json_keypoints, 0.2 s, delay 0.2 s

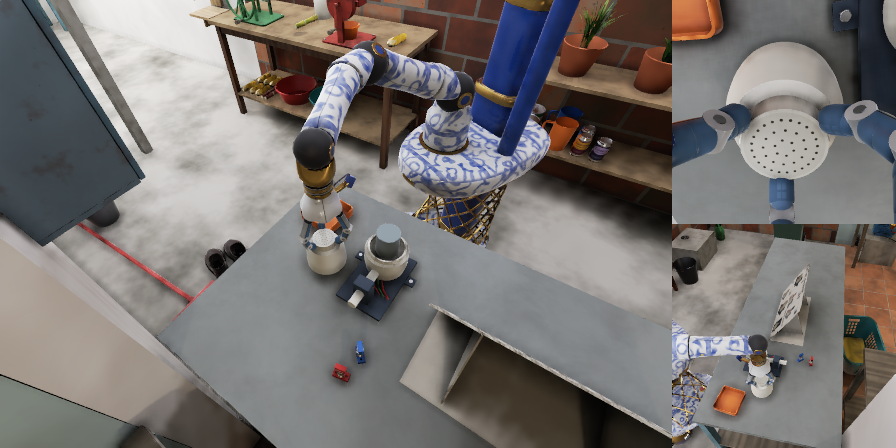R 612 191 100, 0 1 -100, 27 96 1, 51, tips 0 -32 146, 27 17 145, -33 17 147. Camera 809 649 716, -29 -58 -76, -86 50 -5
{"arm": {"points": [612.0, 190.3, 220.1, 602.5, 156.7, 99.9, 621.5, 225.3, 100.3], "thumb": [0.0, -31.7, 145.7], "index": [27.3, 16.7, 145.5], "middle": [-32.9, 17.0, 146.5]}}

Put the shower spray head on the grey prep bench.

{"arm": {"points": [605.9, 189.6, 207.6, 600.3, 162.2, 87.5, 615.3, 216.5, 87.6], "thumb": [-1.0, -18.6, 140.7], "index": [5.5, 10.4, 137.5], "middle": [-6.9, 5.0, 135.5]}}
